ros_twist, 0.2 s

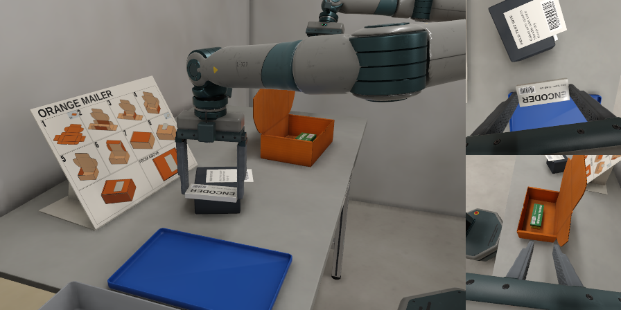R 690 -226 1021, -3 57 -82, 100 7 2, 42. L 611 571 890, 0 0 -100, -94 -35 0, 109. Base. Camera 151 1242 1292, 48 -79 -37, -86 -52 -1

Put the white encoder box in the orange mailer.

right_twist: {linear: {x: 0.000, y: 0.000, z: 0.000}, angular: {x: 0.00, y: 0.00, z: 0.00}}
right_gripper: {position: 0.042}
left_twist: {linear: {x: 0.011, y: -0.238, z: 0.021}, angular: {x: 0.00, y: 0.02, z: 0.60}}
left_gripper: {position: 0.099}
cmd_vel: {linear: {x: 0.000, y: 0.000}, angular: {z: 0.00}}
